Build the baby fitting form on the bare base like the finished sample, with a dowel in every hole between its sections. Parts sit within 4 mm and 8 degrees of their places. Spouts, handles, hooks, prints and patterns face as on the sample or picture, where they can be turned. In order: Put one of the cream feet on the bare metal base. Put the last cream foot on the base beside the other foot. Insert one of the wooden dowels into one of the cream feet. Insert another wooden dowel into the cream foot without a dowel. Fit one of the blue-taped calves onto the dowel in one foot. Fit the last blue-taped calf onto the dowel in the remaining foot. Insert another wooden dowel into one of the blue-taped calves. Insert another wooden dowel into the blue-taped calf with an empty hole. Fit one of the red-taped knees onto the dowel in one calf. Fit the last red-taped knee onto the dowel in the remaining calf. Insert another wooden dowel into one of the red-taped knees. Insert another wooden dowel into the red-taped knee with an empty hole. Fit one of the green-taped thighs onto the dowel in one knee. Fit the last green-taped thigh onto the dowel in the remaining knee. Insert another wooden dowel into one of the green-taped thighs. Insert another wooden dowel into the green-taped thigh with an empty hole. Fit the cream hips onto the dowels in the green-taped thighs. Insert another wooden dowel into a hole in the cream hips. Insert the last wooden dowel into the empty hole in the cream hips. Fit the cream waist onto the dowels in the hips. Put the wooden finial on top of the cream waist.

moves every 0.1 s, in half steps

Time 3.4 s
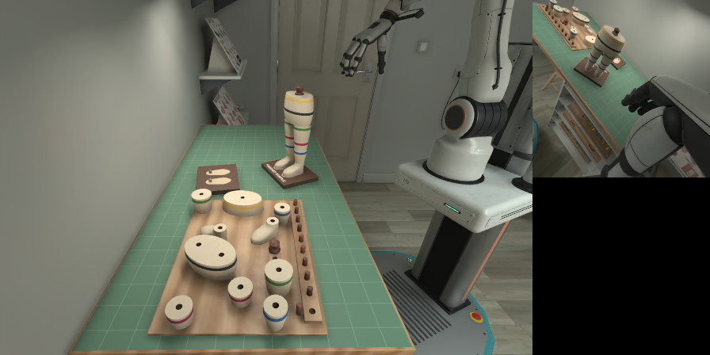C530 R604541554499600500408499461136t521485675i529648677m506640677r482646673l460646646e646470469

Ri493500499m502422441r502414454l509421491
Rm503447436r504429429l510416449
Rm502481456r502469438l505450434
Rr501494470l501489451
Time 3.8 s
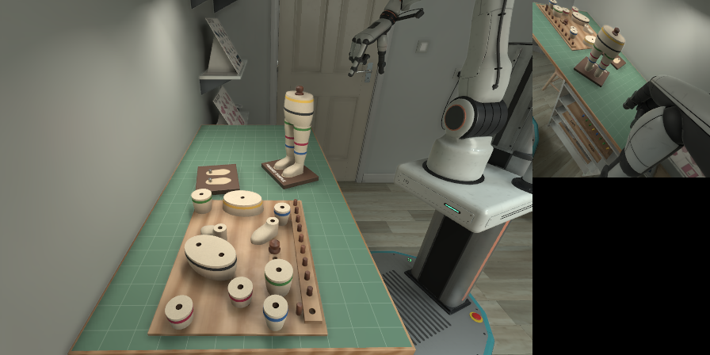C530 R604541554499600500408499461097t521484675i522643678m508563611r485556607l470553605e646470469

Rm500499495r501500493l500501484
Rt500501500i500501500r501500494l501502493
R493496483t500506501i500495500
R487492465t500511501i500490500
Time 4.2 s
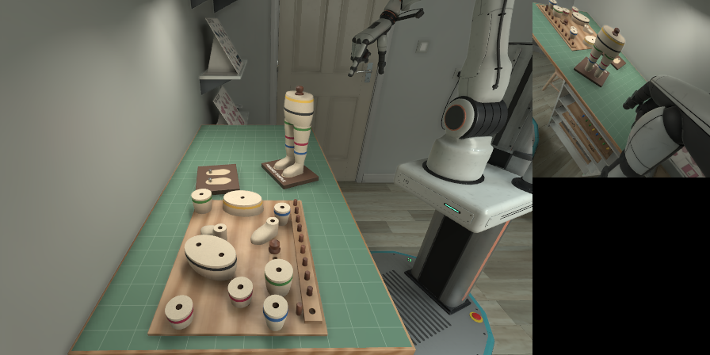C530 R603541553499600499408499461094t522486676i522642678m508562606r486557595l470555585e646470468

R479486446t500515501i500488500
R470484431498498500500t500513501i500489500
R463484416t499512500i499488500
R458484406t499512500i499489500
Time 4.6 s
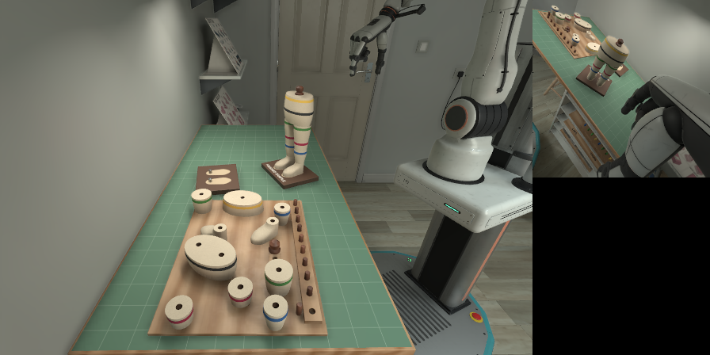C530 R597538539500600499408499460069t521503677i522626678m508562606r486557594l470556584e647467456

R455486402498498500500t500510500i500489500
R455490402496498500500t500511500i500489500
R452496403494498499500t500510500i500489500
R451498401494496499500t500509500i500488500
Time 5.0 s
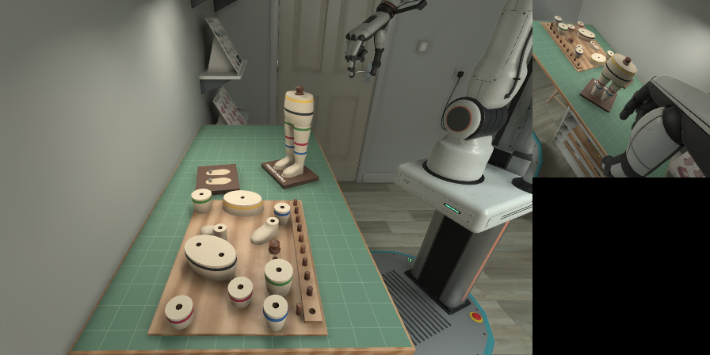C530 R587536517501600498409500459048t521517677i521612678m508562606r486557594l470556584e651467441

R449500403494496501500t500510500i500488500
R448502405494496501500t500510500i500494500
R446506405494496501500t500510500i500495500
R446510407494496499500t500503499i500493499m500501499r500500499
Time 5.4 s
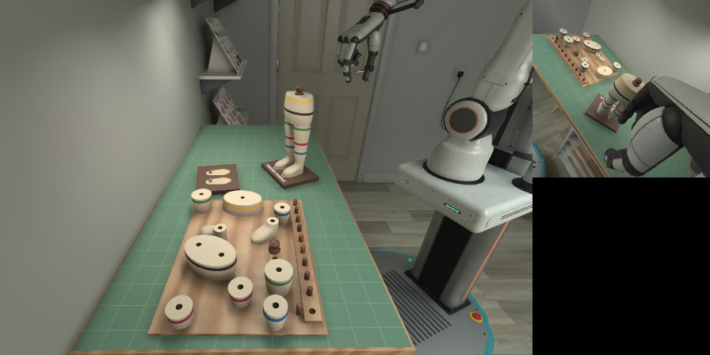C530 R576537496503600495410500456031t521529677i522602678m509561606r486557594l470556584e658468433

R444512407492496499500t501500500i500498500m500501500
R444516409492496501500t500503500i499499500
R442518410492496501500t501512498i501490498m500500499r500500498l500500499
R442520408492496501500t500501500i499500500m500500499r500500499
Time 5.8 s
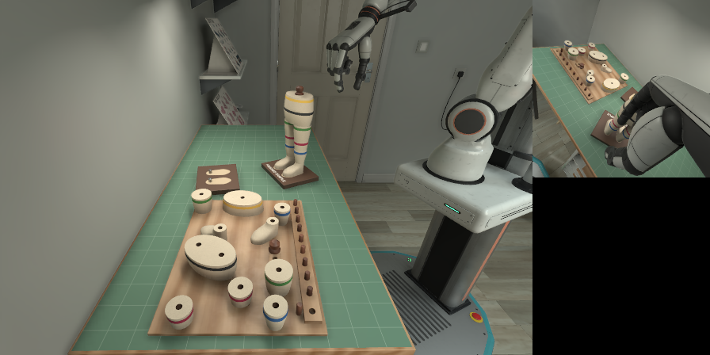C530 R563541476506599491412500453025t521534676i522597678m509562605r486557593l470556584e663469434

R440522410492494501500t500500501i500502500m500500501r500500501l500500501
R440524412492494501500t499496501
R437526414490494499500
R437528416490494499500
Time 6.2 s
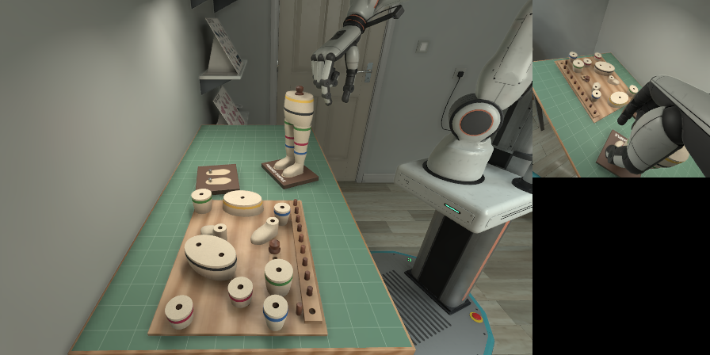C530 R550546456509599486414500448026t521533677i522599678m509562606r486557594l469556585e661468440

R437532418490496501500
R439534418490496501500
R437534420492494499500
R433536420492494499500
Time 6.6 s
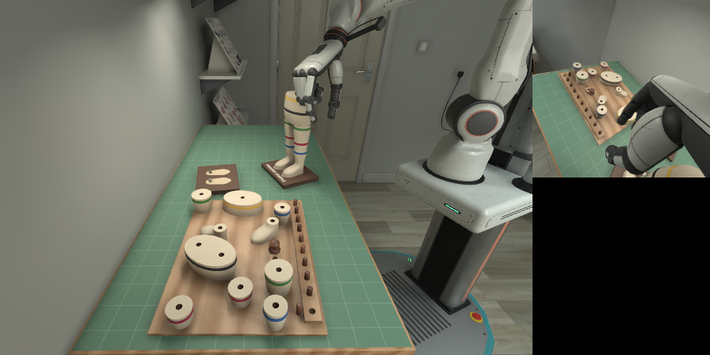C530 R537554438513597481417500444026t521533677i522599678m509562606r486557594l469556585e650467446

R433538424492496501500
R435540424492498501500
R433542424492498501500
R430544425494496501500
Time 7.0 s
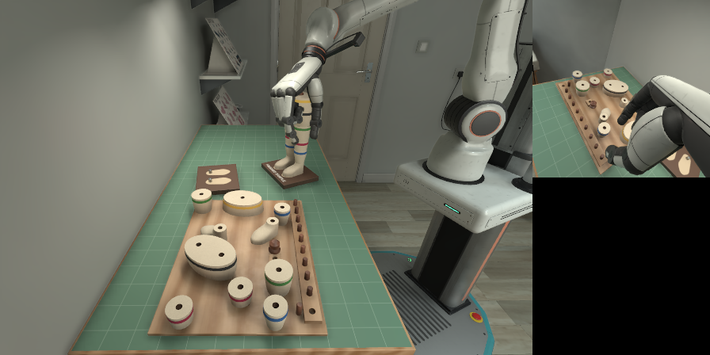C530 R522562421515596477419499442026t521533677i522599678m509562606r486557594l469556585e633468448

R430546429494498499500
R430546431494498501500
R430548433494498501500
R428548435
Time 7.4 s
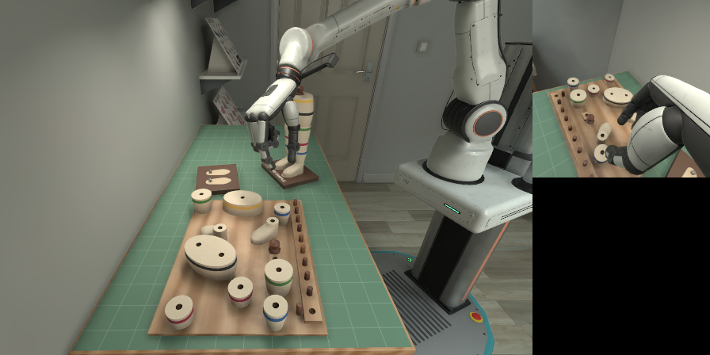C530 R507573406519595475421499439026t521533677i522599678m509562606r486557594l469556585e614474446

R427550441496500502500
R425552443496498502500
R422554447
R420554451496500504500
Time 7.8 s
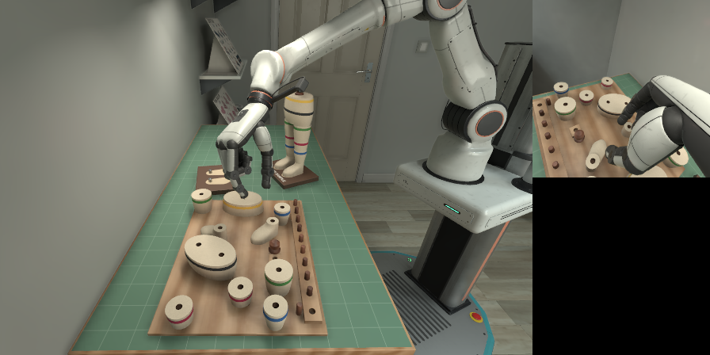C530 R490584393520594474422499438026t521533677i522599678m509562606r486557594l469556585e595485442

R421554461
R424552471
R437542482498502502500
R457528492
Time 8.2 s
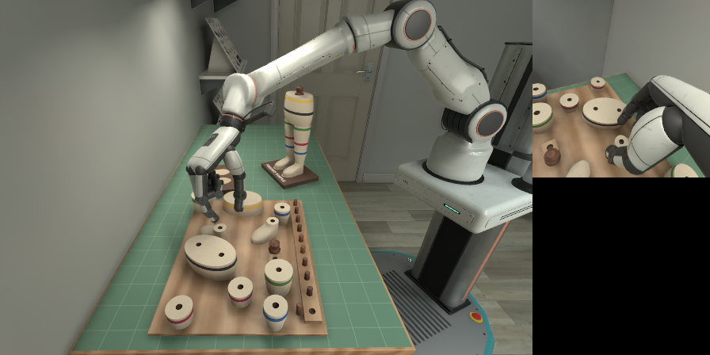C530 R475595386521594473422499437026t521533677i522599678m509562606r486557594l469556585e580500438

R474514498
hold
hold
hold
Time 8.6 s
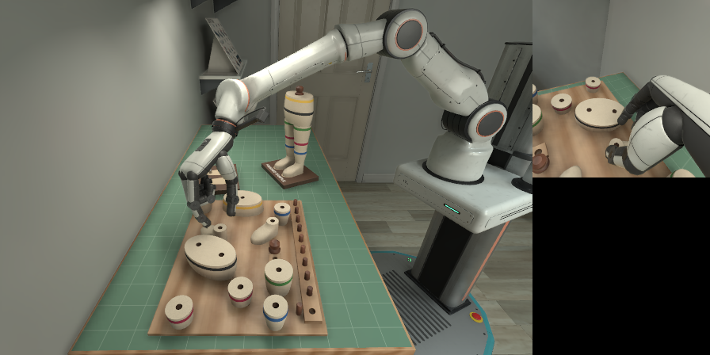C530 R471597386520594472422498438026t521533677i522599678m509562606r486557594l469556585e578503438

R500512504
R497524508
R497542508
R497550506
